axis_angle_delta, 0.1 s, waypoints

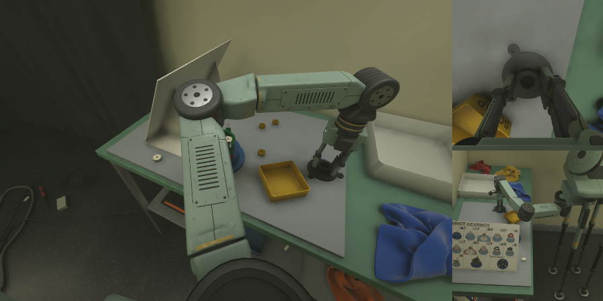R 669 -156 40, 0 0 -100, -10 -100 0, 40. Base. Head 18 45. Camera 233 25 458, 67 22 -71, 31 -95 0

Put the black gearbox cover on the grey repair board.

position: 0.0 0.0 0.1; rotation: 0.04 0.06 -1.00 0.5; gripper: 5.3
base: 0.0 0.0 0.0
head: -0.8 -0.1
